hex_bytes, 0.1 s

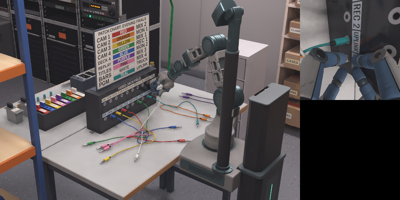R 32 1060 2371, -55 72 42, 3 -49 87, 19, tips 0 -22 157, 16 0 155, 0 16 155, -21 0 157. Base. Camera 2016, 0 43 90, 100 0 0

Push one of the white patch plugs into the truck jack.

7E27EC739800800800CF6800800800818800809800818809800800800800800800
